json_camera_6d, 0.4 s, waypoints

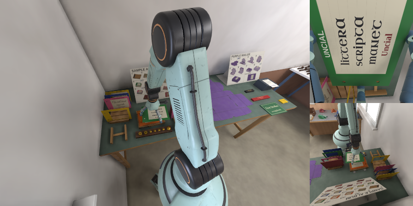R -14 78 756, 0 66 75, -37 70 -61, 142, tips 0 -89 142, 78 45 142, -76 43 143. Base. Head -43 50. Camera 731, 0 -65 -76
{"arm": {"position": [-0.014, 0.078, 0.756], "rotation": [0.929, 0.280, -0.242, -0.370, 0.696, -0.615], "gripper": 0.142, "thumb": [0.000, -0.089, 0.142], "index": [0.078, 0.045, 0.142], "middle": [-0.076, 0.043, 0.143]}, "base": [0.000, 0.000, 0.000], "head": [-0.757, 0.865]}

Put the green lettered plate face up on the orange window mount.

{"arm": {"position": [-0.012, 0.079, 0.807], "rotation": [0.962, 0.204, -0.181, -0.273, 0.727, -0.630], "gripper": 0.142, "thumb": [0.001, -0.085, 0.144], "index": [0.073, 0.042, 0.144], "middle": [-0.075, 0.042, 0.144]}, "base": [-0.001, 0.000, 0.000], "head": [-0.755, 0.865]}
